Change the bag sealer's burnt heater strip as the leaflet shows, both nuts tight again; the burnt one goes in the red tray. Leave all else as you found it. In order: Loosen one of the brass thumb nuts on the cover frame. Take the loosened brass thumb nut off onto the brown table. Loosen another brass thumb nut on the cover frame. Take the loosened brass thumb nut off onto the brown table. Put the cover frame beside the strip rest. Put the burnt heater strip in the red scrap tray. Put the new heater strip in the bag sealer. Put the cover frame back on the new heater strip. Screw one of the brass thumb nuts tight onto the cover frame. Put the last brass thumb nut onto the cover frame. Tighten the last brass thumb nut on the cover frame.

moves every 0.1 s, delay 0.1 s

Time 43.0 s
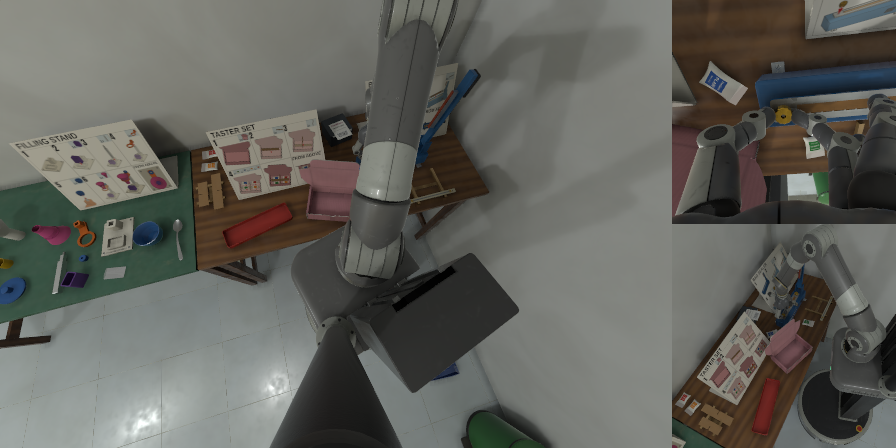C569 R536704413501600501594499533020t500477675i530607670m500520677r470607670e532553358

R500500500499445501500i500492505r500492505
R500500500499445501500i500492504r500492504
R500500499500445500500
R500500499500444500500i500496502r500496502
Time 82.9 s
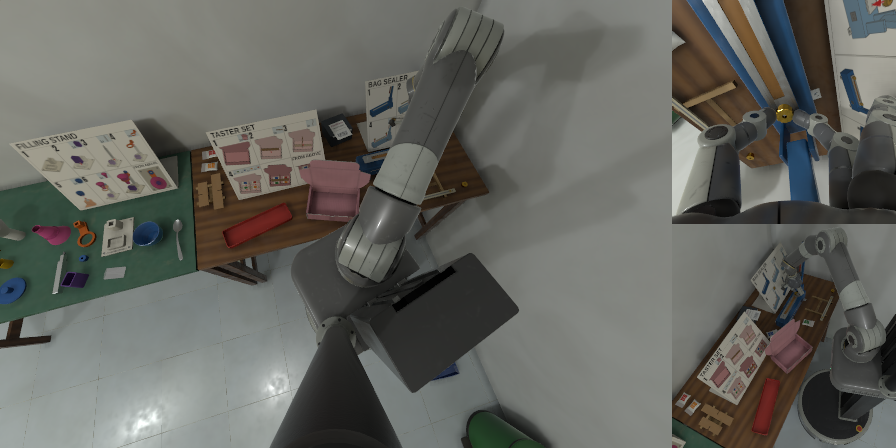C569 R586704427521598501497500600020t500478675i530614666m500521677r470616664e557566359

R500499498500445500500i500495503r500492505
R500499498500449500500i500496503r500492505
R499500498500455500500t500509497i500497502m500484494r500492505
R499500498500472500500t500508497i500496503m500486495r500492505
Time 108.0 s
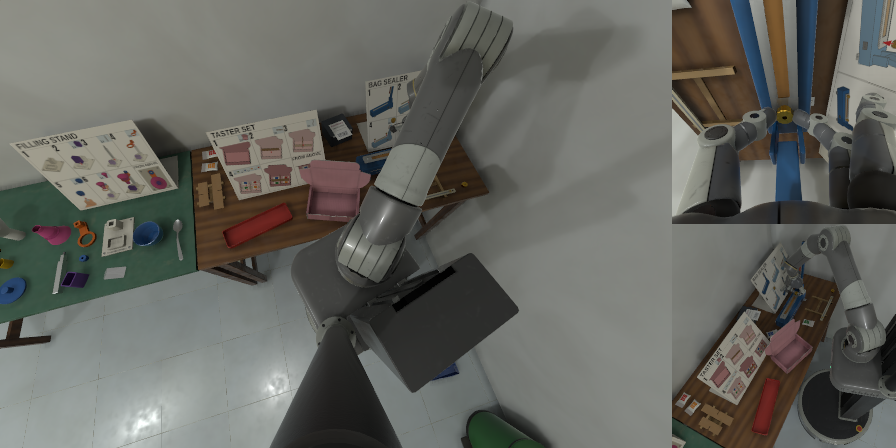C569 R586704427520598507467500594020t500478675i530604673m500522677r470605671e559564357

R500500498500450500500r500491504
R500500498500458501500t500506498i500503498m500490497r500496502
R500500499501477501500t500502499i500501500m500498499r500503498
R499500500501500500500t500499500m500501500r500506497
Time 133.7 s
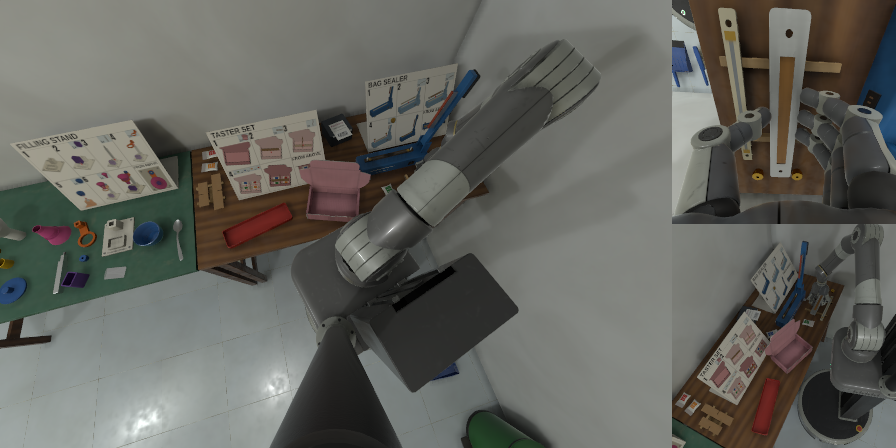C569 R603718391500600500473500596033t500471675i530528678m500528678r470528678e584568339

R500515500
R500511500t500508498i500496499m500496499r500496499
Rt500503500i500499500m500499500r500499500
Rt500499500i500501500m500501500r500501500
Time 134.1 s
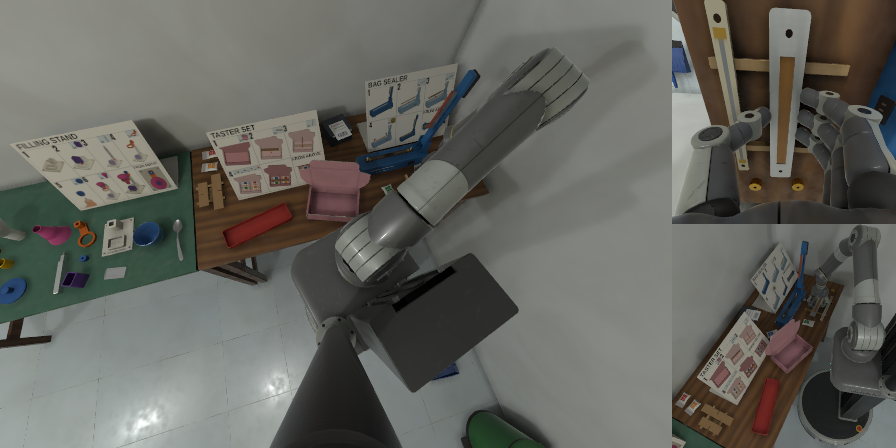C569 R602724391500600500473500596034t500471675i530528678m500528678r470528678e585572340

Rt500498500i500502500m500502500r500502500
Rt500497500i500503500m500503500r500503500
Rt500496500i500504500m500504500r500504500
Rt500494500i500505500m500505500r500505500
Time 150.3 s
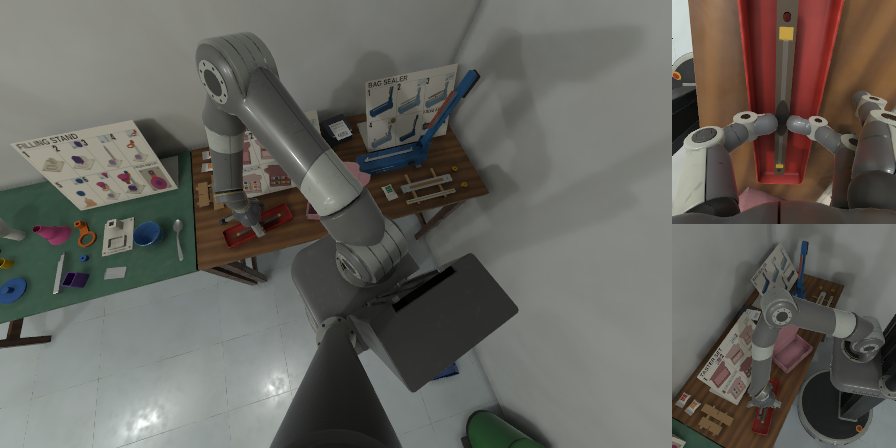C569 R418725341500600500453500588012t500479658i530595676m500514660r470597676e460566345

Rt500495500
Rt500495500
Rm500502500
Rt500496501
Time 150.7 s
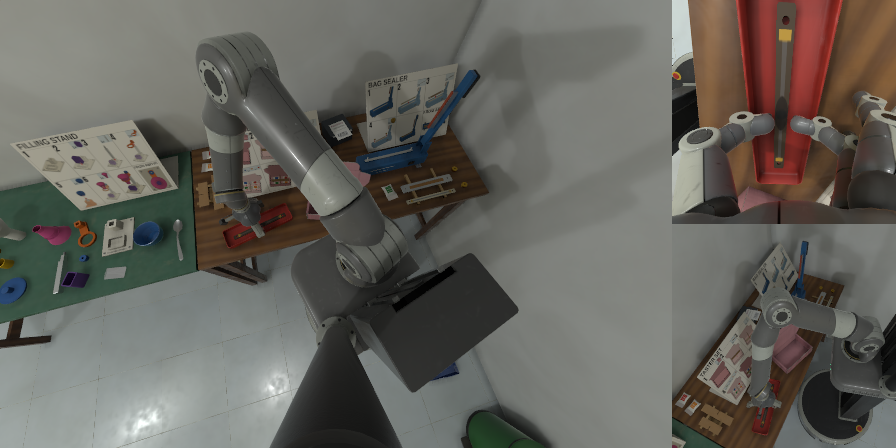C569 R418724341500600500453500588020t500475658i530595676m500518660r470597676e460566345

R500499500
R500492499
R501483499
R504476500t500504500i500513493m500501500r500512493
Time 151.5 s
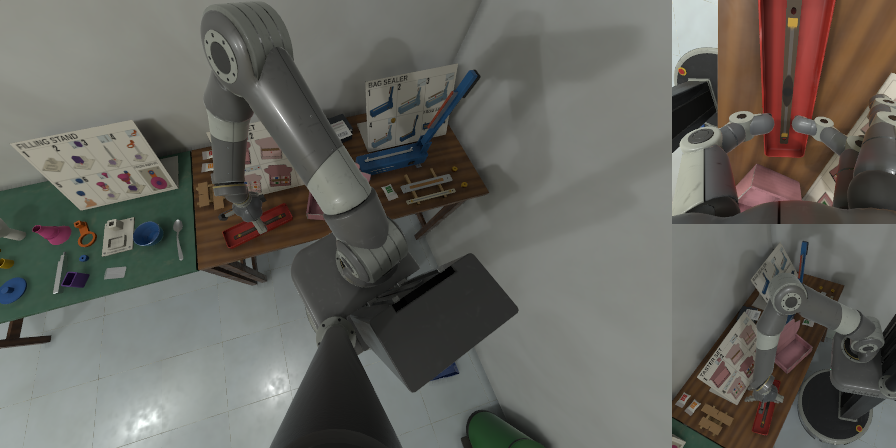C569 R428712340500600500453500588020t500477658i530616664m500520660r470618663e471554343

R547493501i500508493r500506494e521482496
R537494500r500503497e517486496
R526496500r500503497e511491497
R513499500r500503497e505496500
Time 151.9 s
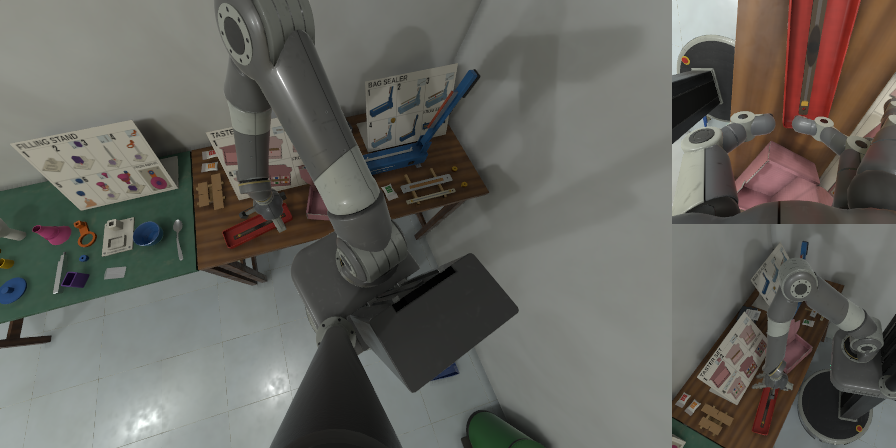C569 R444709341500600500453500588020t500477658i530624658m500520660r470619662e478547341

Ri500501499e502499501
Rr500506495
Rr500507494
Rr500504496
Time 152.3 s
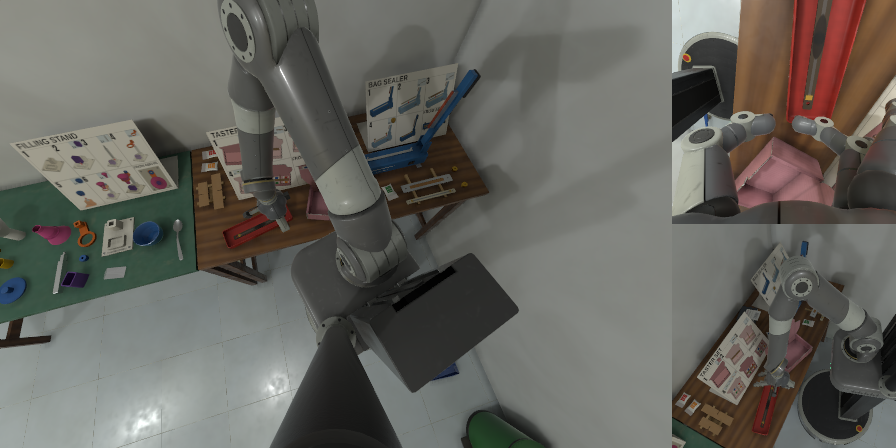C569 R445709341500600500453500588020t500477658i530624657m500520660r470622660e479547341

Rt500492508i500496504m500508507r500497503
Rt500473519i500485512m500529518r500485511
Rt500447520i500473518m500548519r500475516
Rt500445512i500471517m500554510r500475515
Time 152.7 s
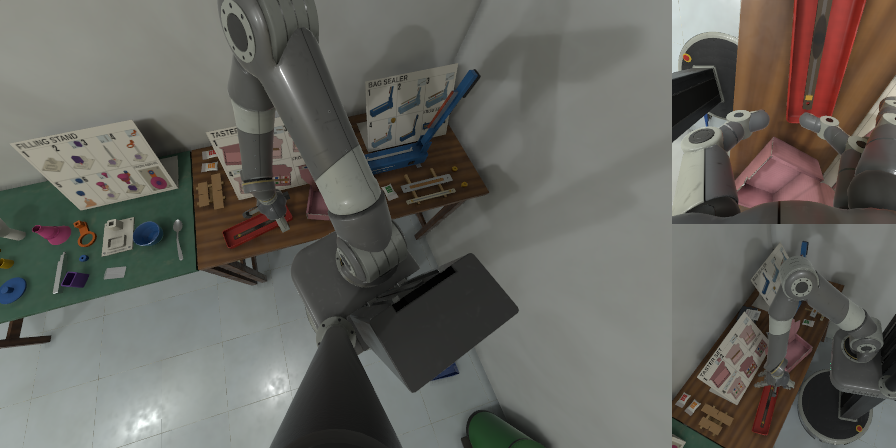C569 R445709341500600500453500588071t500453676i530611668m500548678r470609669e479547341

Rt500455500i500480510m500537501r500481509
Rt500475496r500490504
Rt500488496m500511497
Rm500507498
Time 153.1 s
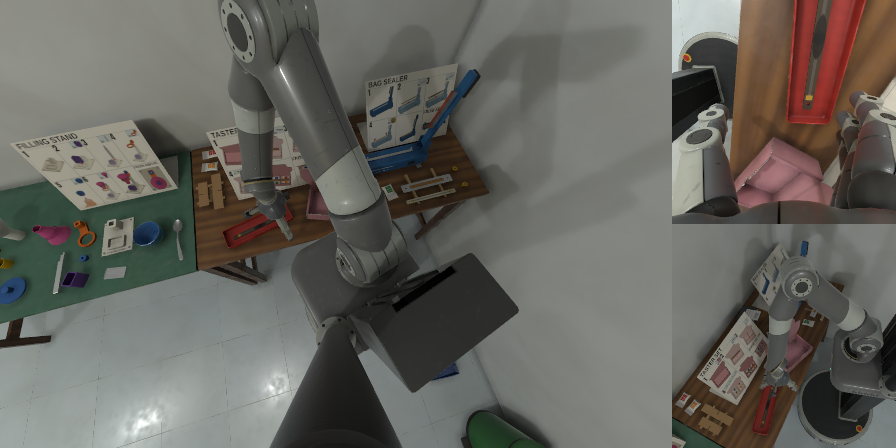C569 R445709341500600500453500588152t500410677i530591678m500585679r470590678e479547341

R500498500t500502499i500495500m500498499r500495500
R501488500t500511500i500487501m500488500r500488500
R501476500t500511500i500488500m500488500r500488500
R502462501500501500500t500510500i500489500m500489500r500489500
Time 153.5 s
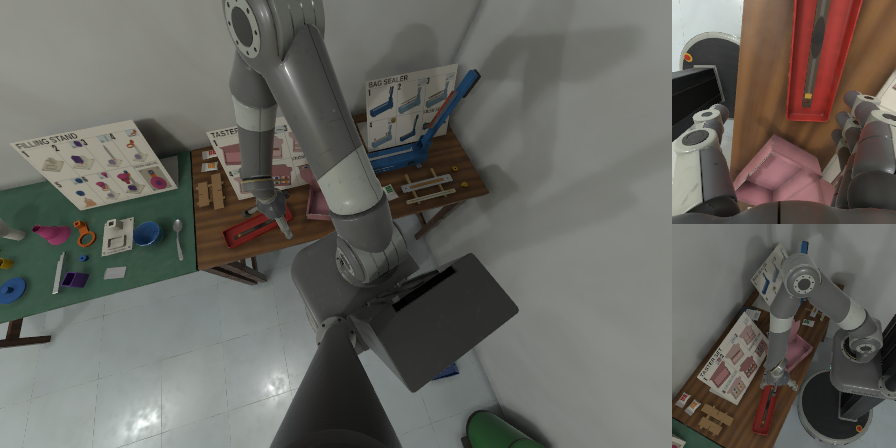C569 R445703341500600500453500588137t500418677i530580679m500578678r470579678e484543340

R504451501t500508500i500489500m500489500r500489500
R506446502500501500500t500506500i500489500m500489500r500489500e547471477
R507446503t500506499i500489500m500489500r500489500
R510449504499502500500t500507499i500489500m500489500r500489500
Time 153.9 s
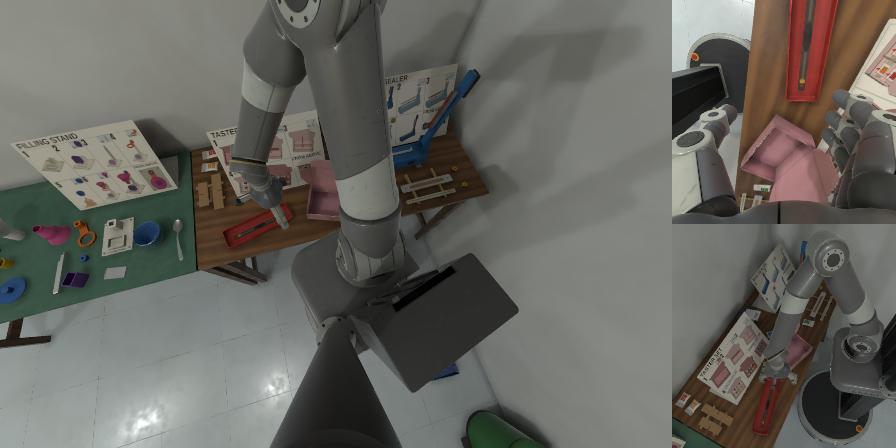C569 R447680342500600502454498589116t500426677i530566678m500565678r470566678e503530328

R512453505t500508499i500489500m500489500r500489500
R515457506t500509500i500489500m500489500r500489500
R518460507499501499500t500510500i500489500m500488500r500488500
R521465509499502499500t500510500i500488500m500488500r500488500
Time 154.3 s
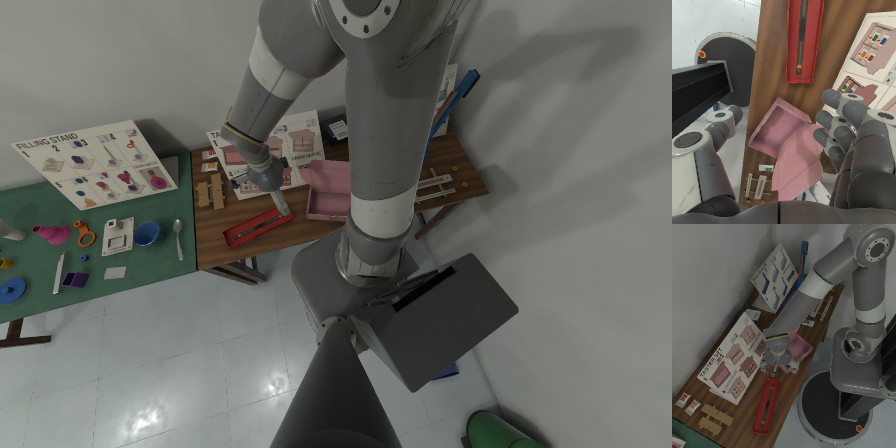C569 R454660344500600501456499590093t500435676i530553678m500551678r470552678e513521305

R523469510t500510500i500488500m500488500r500488500
R526473511499502500500t500510500i500488500m500488500r500488500
R529477511499502500500t500510500i500488500m500488500r500488500
R532483513t500511500i500488500m500487500r500488500
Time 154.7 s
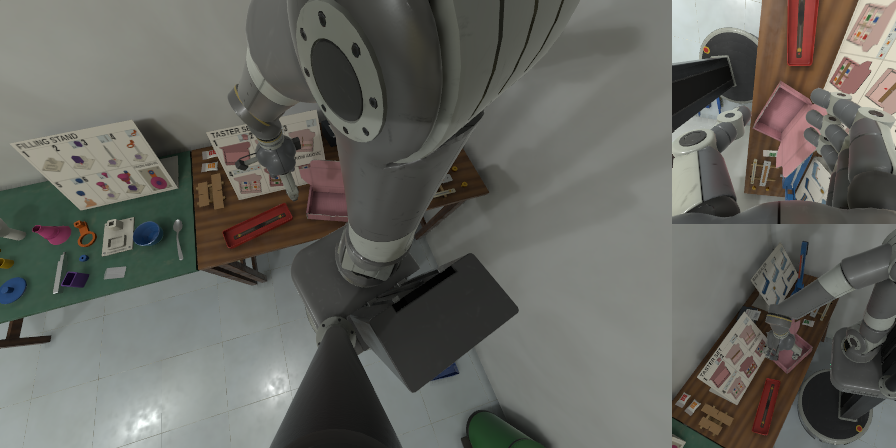C569 R466648349499600501458499591067t500446676i530539678m500537678r470538678e509520282

R535488515499502499500t500512500i500488500m500494500r500489500
R538493516t500512500i500494500m500494500r500494500
R541497516500502499500t500512500i500495500r500496500
R547501519500502499500t500512500
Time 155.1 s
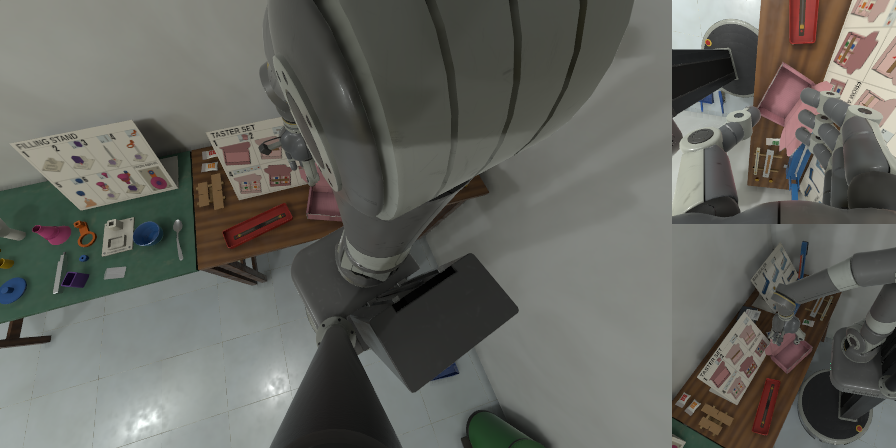C569 R482645356499600500461500592045t500459676i530529678m500528678r470528678e509520278

R553504522500502499500i500499500
R557506522t500503499i500497499m500497499r500497499
R558508520500502499500t500504500i500499500m500499500r500499500
R557511517t500503499i500498499m500499499r500498499
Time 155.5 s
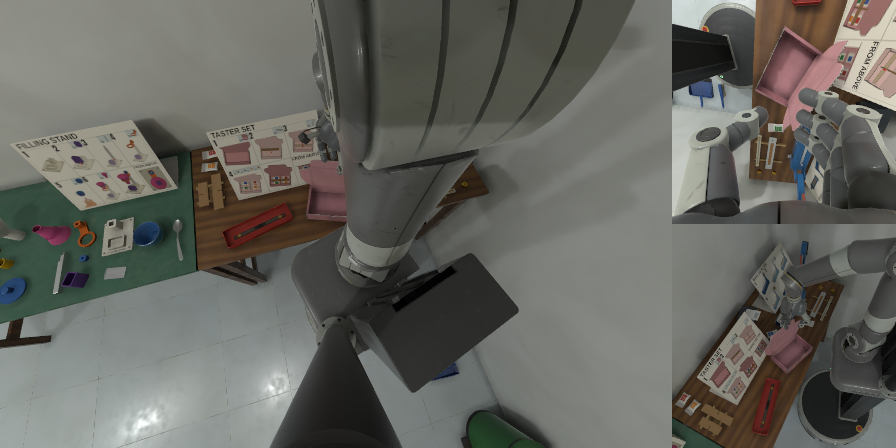C569 R507647365499600499463500593036t500467676i530526678m500526678r470526678e513519286

R557513515501502499500t500507498i500497499m500497499r500497499
R558516513t500501500i500501500m500501500r500500501
R558519510501502499500t500504499i500499500m500499500r500499500
R557521508t500500501i500502501m500502501r500502501
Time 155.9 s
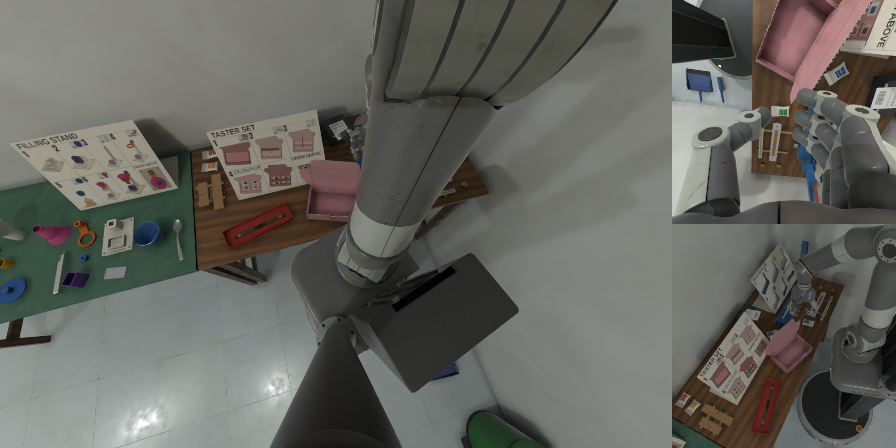C569 R533655371499600500466500594031t500471675i530525678m500525678r470525678e522520298

R556523506500501499500e530506526
R555525504500502499500e534508525
R556526503r500501500e535510524
R555527502501501498500e535512522
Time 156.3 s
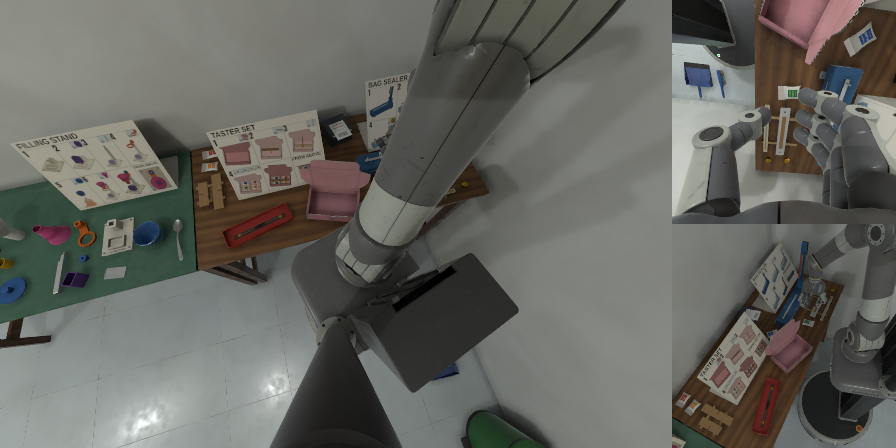C569 R558666372499600499468500595032t500471676i530526678m500526678r470526678e537524309

R554527502501502498500
R553527502
R552528502501501499500
R549530502501502499500
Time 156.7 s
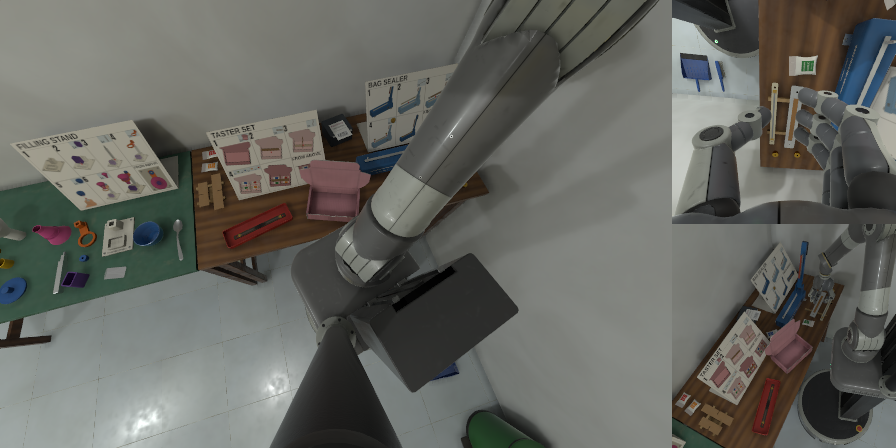C569 R582678373499600500470500595032t500471676i530526678m500526678r470526678e553532318

R544532502
R537534502
R531537502501501499500
R524540502
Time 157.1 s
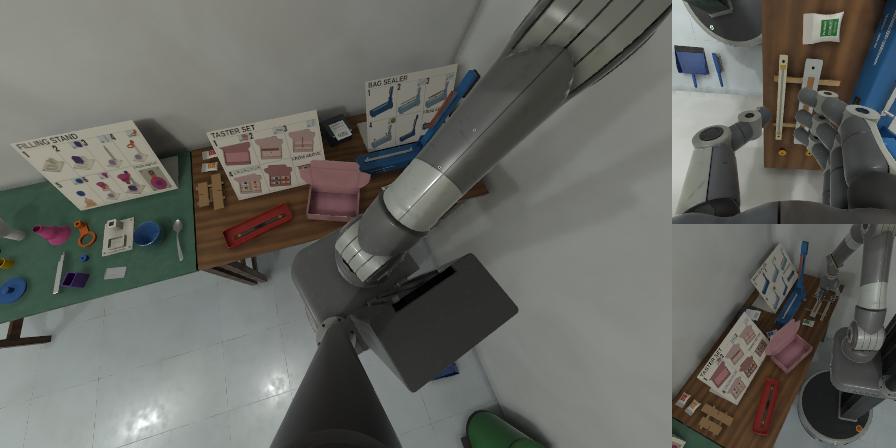C569 R599693373499600500472500596032t500471676i530526678m500526678r470526678e569543326

R518542502500501499500
R510542502
R504540501501501499500
R501530501
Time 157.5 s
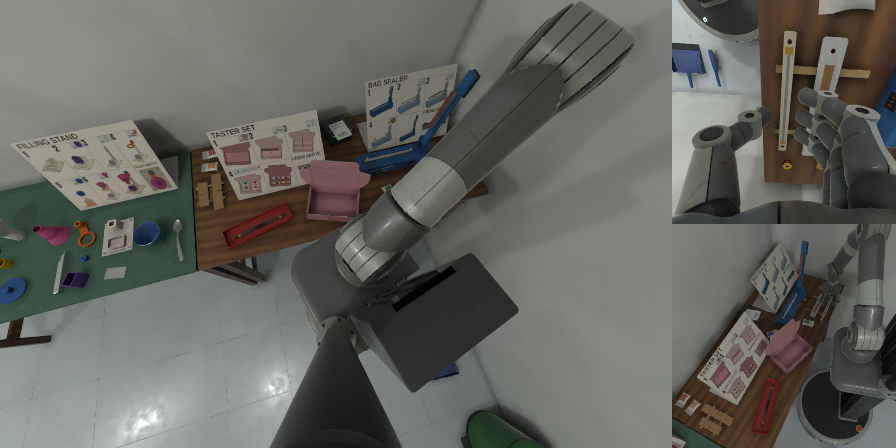C569 R605712373499600499473500596032t500471676i530526678m500526678r470526678e578557334

R500520501
R499510501
hold
hold
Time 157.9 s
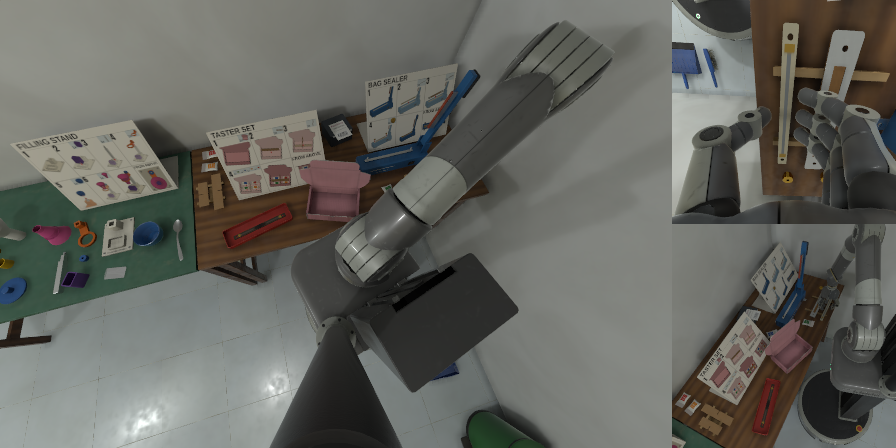C569 R605718373500600500473500596032t500471676i530526678m500526678r470526678e580560336

hold
R500508501
R499515502
R499516501
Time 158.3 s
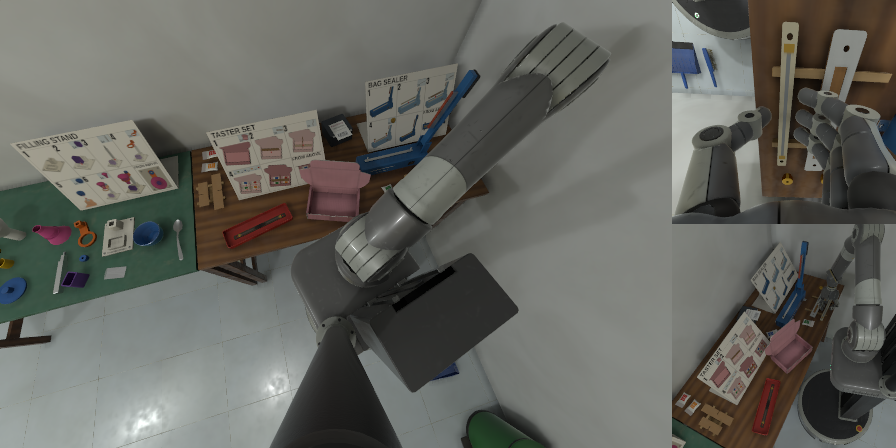C569 R605720374500600500473500596032t500471676i530526678m500526678r470526678e580561337

R500511501
R500506500
R500501500
hold
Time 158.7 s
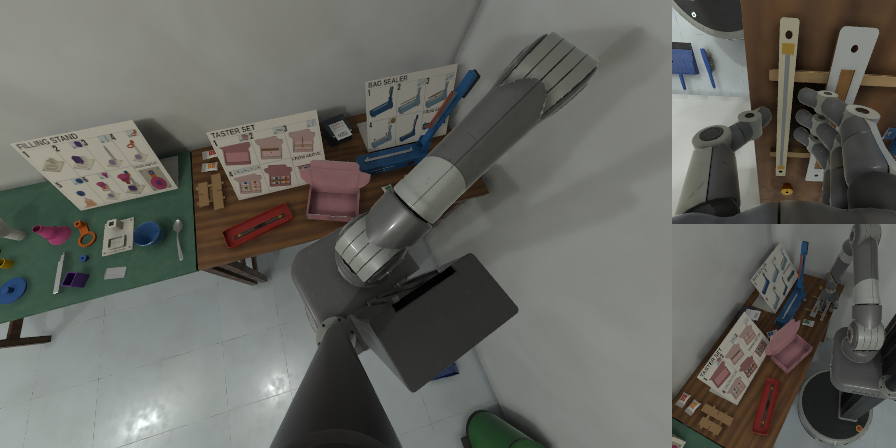C569 R605724374500600500473500596032t500471676i530526678m500526678r470526678e581565339

Rt500504500i500495500m500495500r500495500
Rt500511500i500489500m500489500r500489500
Rt500503499i500498499m500498499r500498499
Rt500502500i500497500m500497500r500497500
Rt500505500i500496500m500496500r500496500
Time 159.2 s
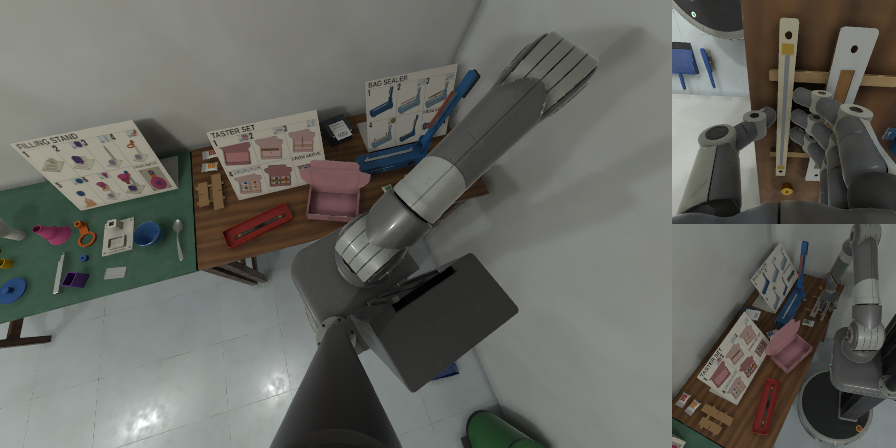C569 R605724374500600500473500596021t500476675i530520678m500521678r470521678e581565339

Rt500504500i500496500m500496500r500496500
Rt500504500i500496500m500496500r500496500
Rt500502499i500499499m500498499r500498499
Rt500506497i500497498m500496498r500496498
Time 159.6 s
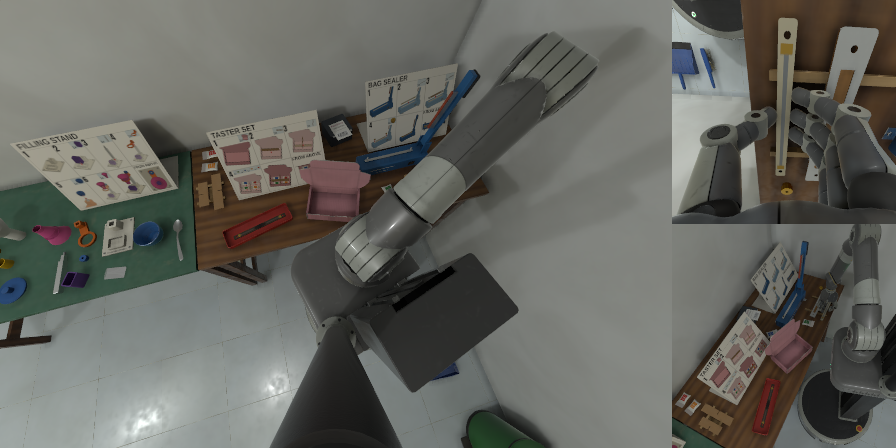C569 R605724374500600500473500596015t500479676i530517678m500517678r470518678e581565339

Rt500511496i500495498m500495498r500495498
Rt500511496m500495498
R500496500i500494498r500495498
R500491500m500494498
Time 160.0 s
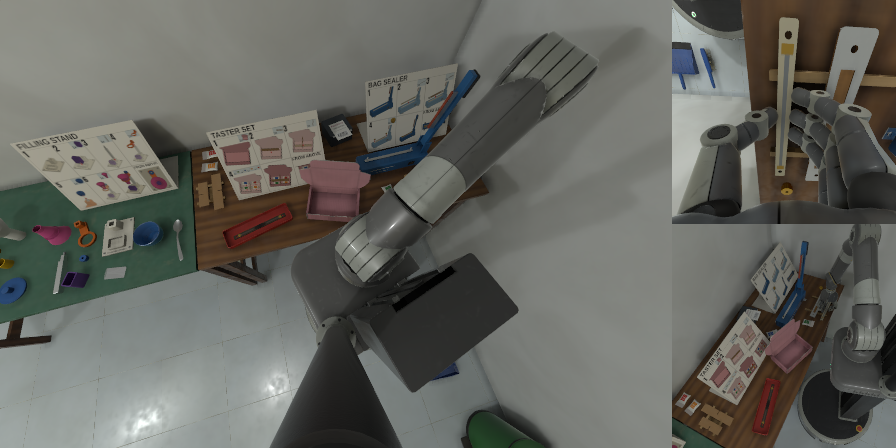C569 R605723374500600500473500596013t500480675i530517678m500517678r470517678e581565339

R500487500
R500487499
R499492499
hold
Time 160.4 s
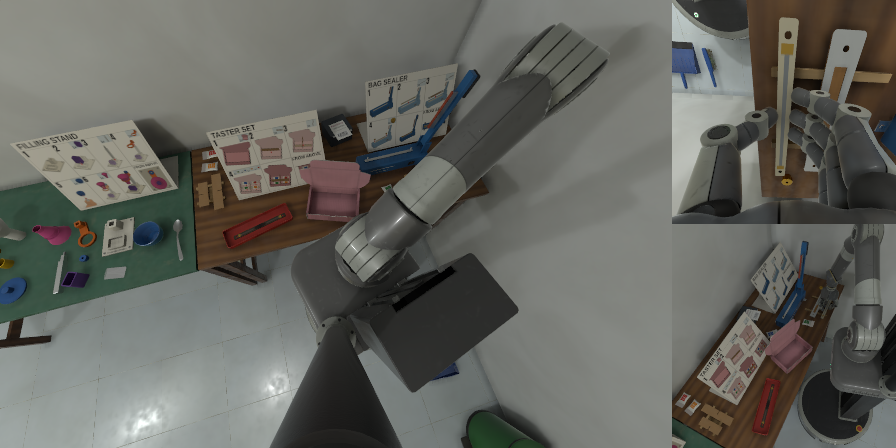C569 R605718374500600500473500596013t500480675i530517678m500517678r470517678e580561337

hold
R500500501
R500498501
R498489501
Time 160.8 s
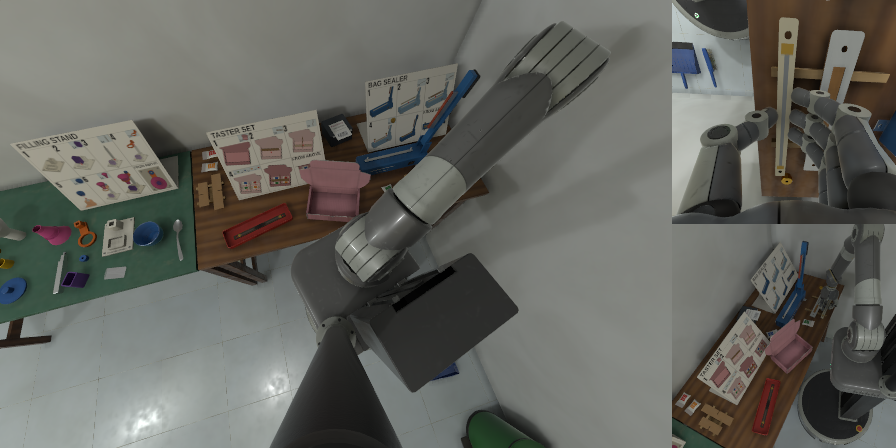C569 R605718374500600500473500596013t500480675i530517678m500517678r470517678e580561337

R495480503
R488477511
R479479519
R468485528
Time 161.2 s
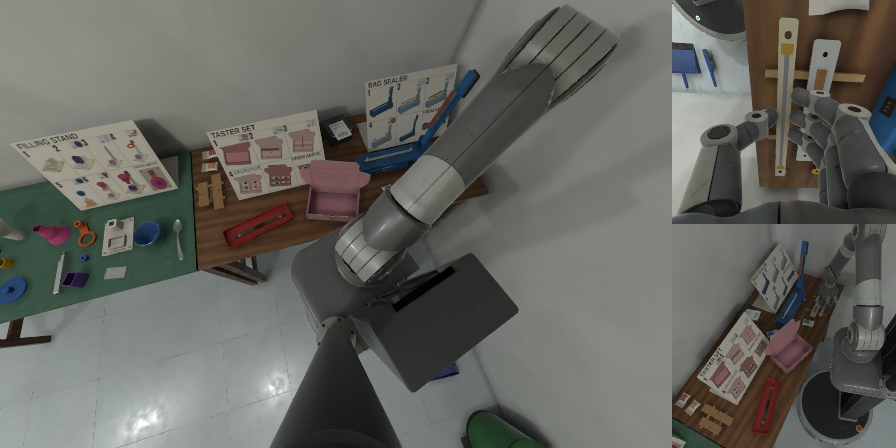C569 R599709379500600501473499596013t500480675i530517678m500517678r470517678e573554337

R460490534
R456493537
R456493539
R456493539
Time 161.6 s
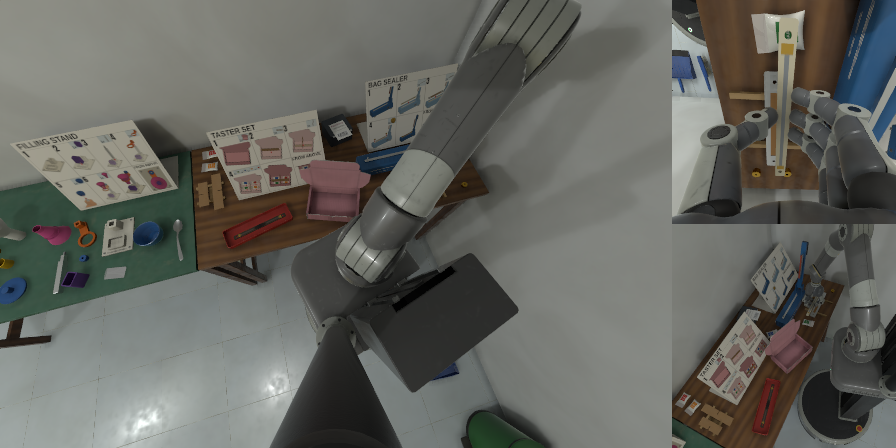C569 R580705395500600500473500596013t500480675i530517678m500517678r470517678e561553346

R457493538500500501500e478503517
R462494532e482504514
R470495526e484503512
R478497518e489503508
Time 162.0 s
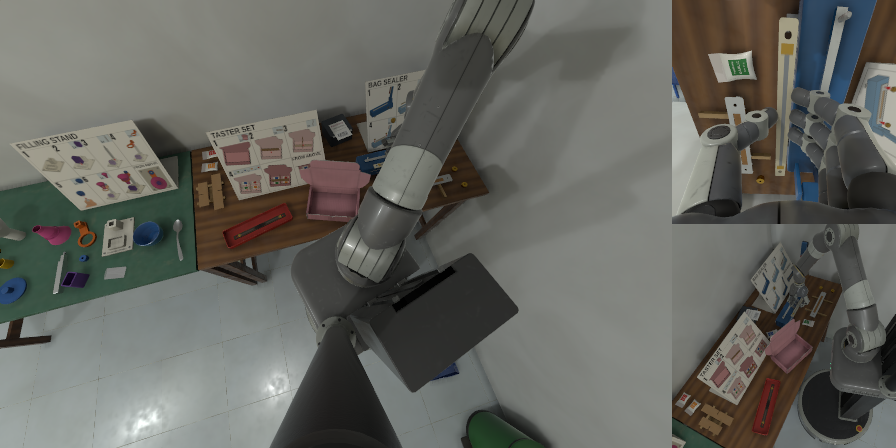C569 R564703410499600500473500596013t500480675i530517678m500517678r470517678e552554352

R486498511
R494499506
hold
hold
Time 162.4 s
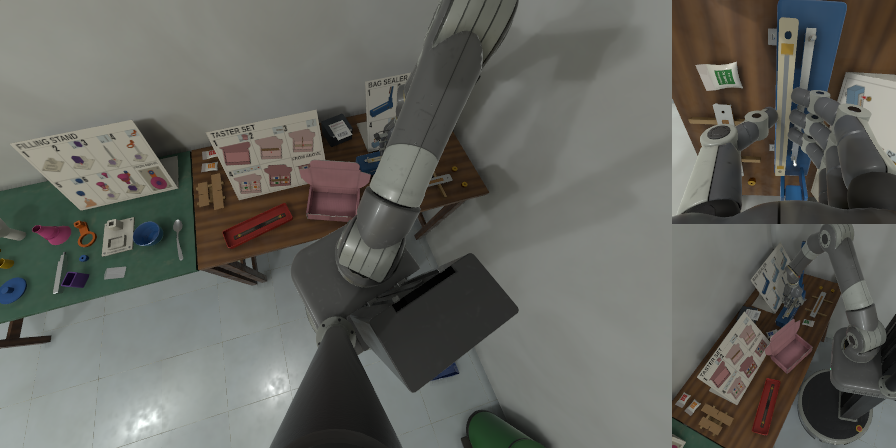C569 R560702413499600500473500596013t500480675i530517678m500517678r470517678e550555354

hold
R497500509
R494500517
R495502516
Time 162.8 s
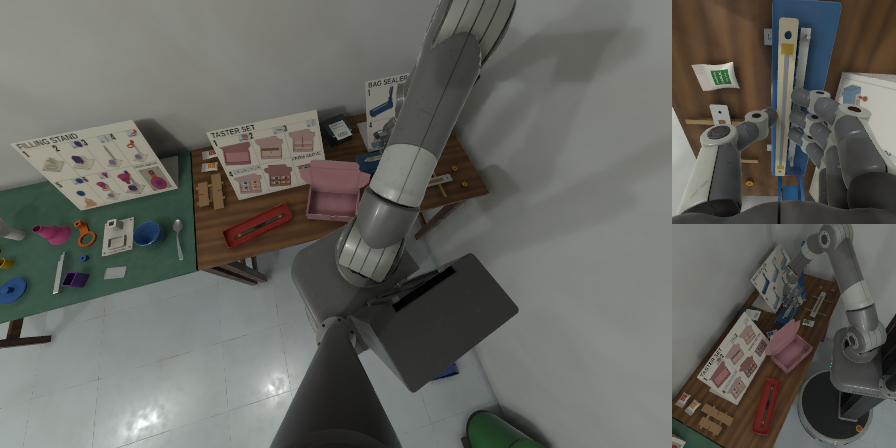C569 R559702416499600500473500596013t500480675i530517678m500517678r470517678e549555355

R497504510
R499503504
hold
hold
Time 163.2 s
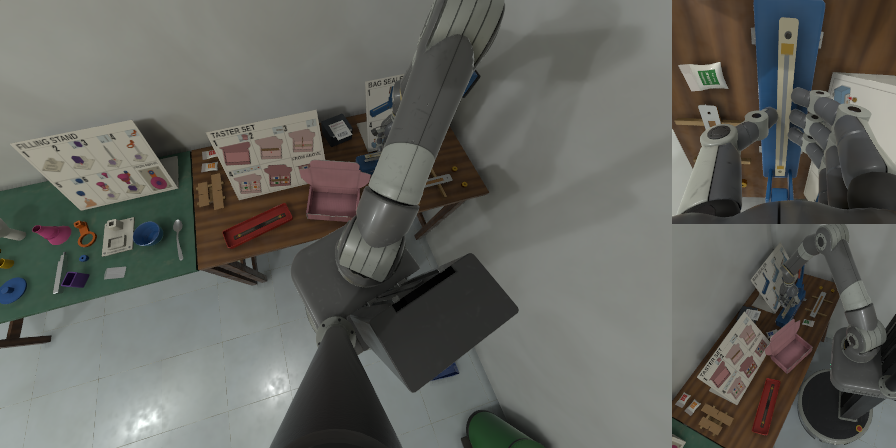C569 R558703419499600500473500596013t500480675i530517678m500517678r470517678e548558357

hold
R500501500
R500502500
R500502500
hold
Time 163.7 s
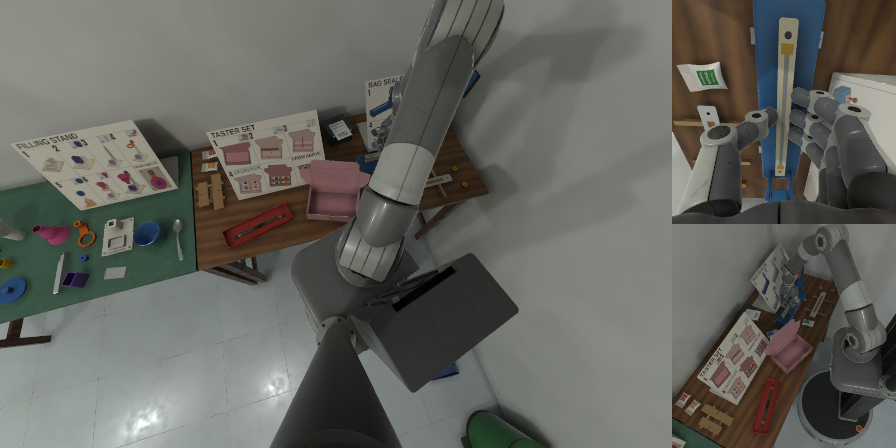C569 R558704420499600500473500596013t500480675i530517678m500517678r470517678e549559358

R499501500
R499501499
R500501499
hold
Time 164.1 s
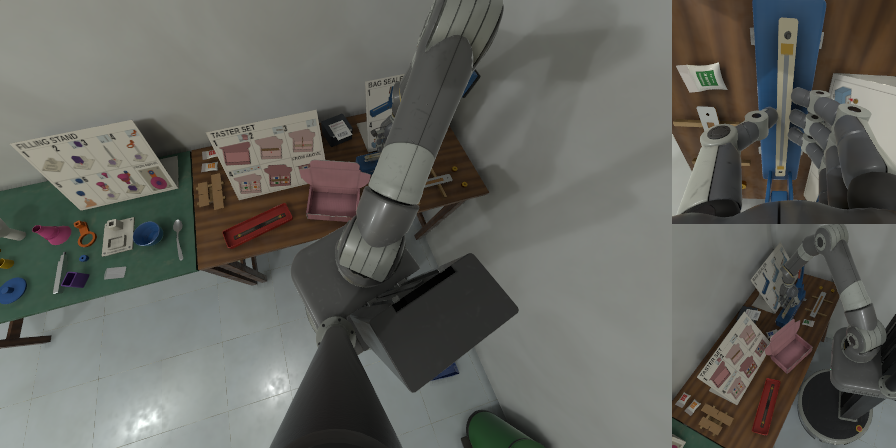C569 R558705419499600500473500596013t500480675i530517678m500517678r470517678e549559358

hold
R501501500
R500501500
hold
hold
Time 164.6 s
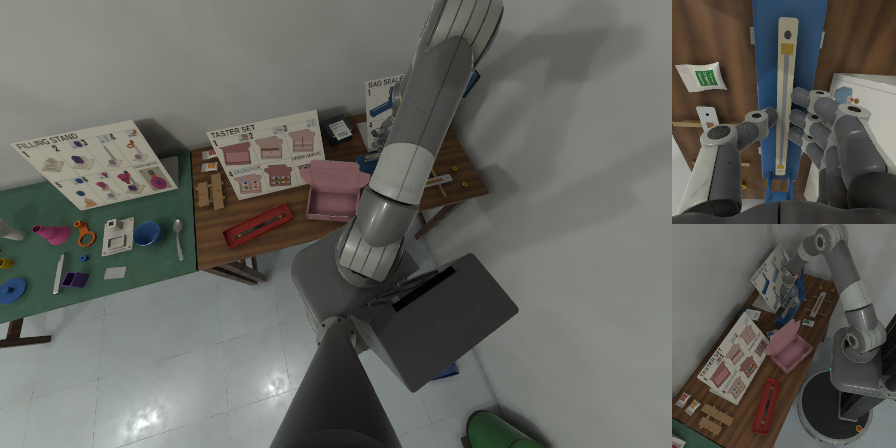C569 R558705419499600500473500596013t500480675i530517678m500517678r470517678e549559358

R500500500
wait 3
R500500501
R499500500
R499501499
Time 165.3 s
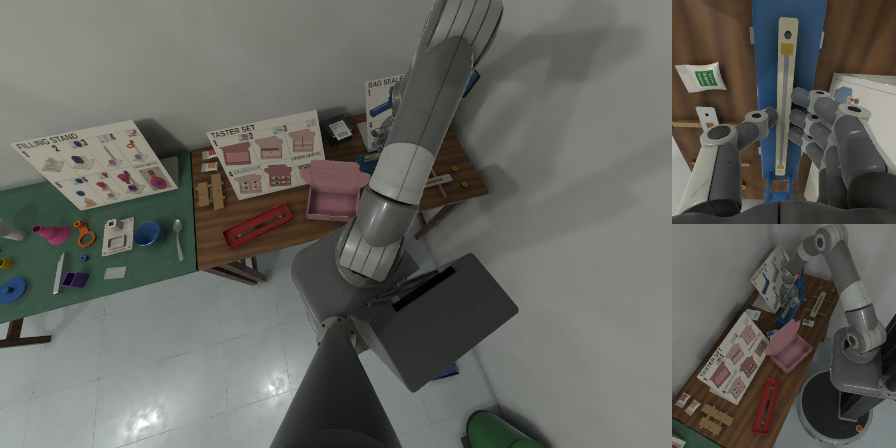C569 R558705420499600500473500596013t500480675i530517678m500517678r470517678e549559358

R500500499
R501500499
hold
R501500500
R500500500
hold
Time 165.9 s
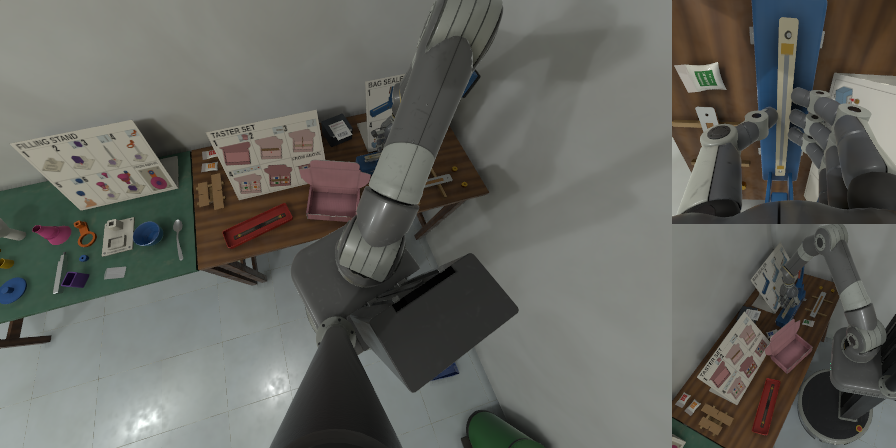C569 R558705419499600500473500596013t500480675i530517678m500517678r470517678e549559358

hold
R500503500
R500506500
R500508500
R500507500t500508497i500496499m500496499r500496499
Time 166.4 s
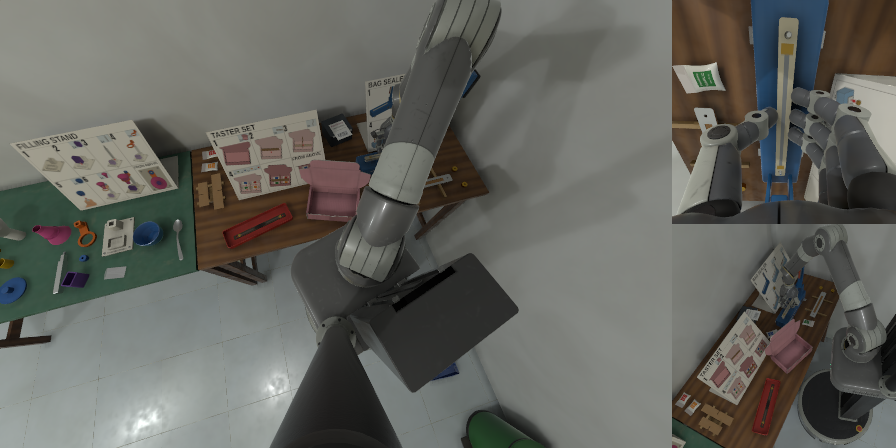C569 R558707420499600500473500596013t500480675i530517678m500517678r470517678e549561359

Rt500503499i500499500m500499500r500499500
Rt500499500i500501500m500501500r500501500
Rt500498500i500502500m500502500r500502500
Rt500497500i500503500m500503500r500503500
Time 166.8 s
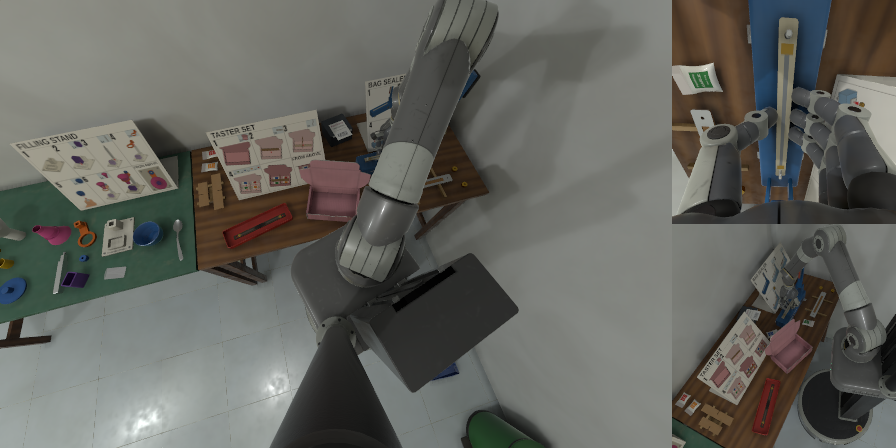C569 R558709420499600500473500596016t500479675i530518678m500518678r470518678e549561360

Rt500496500i500504500m500504500r500504500
Rt500495500i500506500m500506500r500506500
hold
Rt500497500
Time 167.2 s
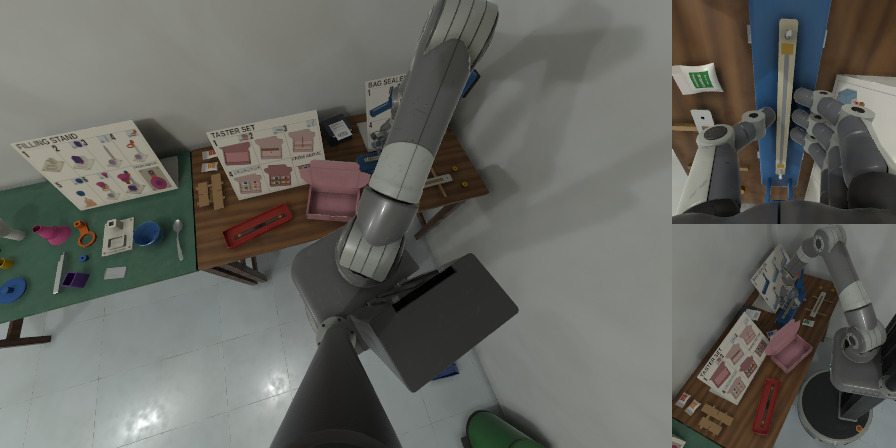C569 R558709420499600500473500596025t500475675i530523678m500523678r470523678e549561360

hold
Ri500501500m500501500
R500494500
R500488500
